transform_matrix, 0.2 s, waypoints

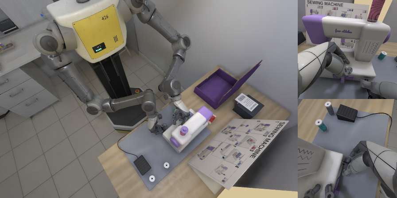R 606 5 40, 47 51 -72, 2 -82 -57, 0, tips 18 40 122, 19 61 123, 7 49 68, -11 47 60. L 641 79 87, 23 -57 -79, -93 -38 0, 5, tips 16 -36 133, 17 -66 135, 7 -47 80, -10 -43 71. Base. Camera 805 -187 901, -44 26 -86, 62 78 -8
right matrix: 0.883 0.025 0.468 0.606 -0.250 -0.820 0.515 0.005 0.397 -0.572 -0.718 0.040; gripper: 0.000; thumb: 0.018 0.040 0.122; index: 0.019 0.061 0.123; middle: 0.007 0.049 0.068; ring: -0.011 0.047 0.060
left matrix: 0.299 -0.926 0.233 0.641 -0.728 -0.379 -0.572 0.079 0.618 0.001 -0.786 0.087; gripper: 0.005; thumb: 0.016 -0.036 0.133; index: 0.017 -0.066 0.135; middle: 0.007 -0.047 0.080; ring: -0.010 -0.043 0.071
base: 0.000 0.000 0.000

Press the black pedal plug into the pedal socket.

right matrix: 0.883 0.024 0.468 0.610 -0.250 -0.820 0.515 0.006 0.397 -0.572 -0.718 0.038; thumb: 0.023 0.074 0.101; index: 0.027 0.028 0.098; middle: 0.007 0.048 0.068; ring: -0.011 0.046 0.061
left matrix: 0.301 -0.925 0.231 0.639 -0.729 -0.380 -0.570 0.078 0.615 0.003 -0.789 0.079; gripper: 0.006; thumb: 0.016 -0.035 0.134; index: 0.017 -0.067 0.135
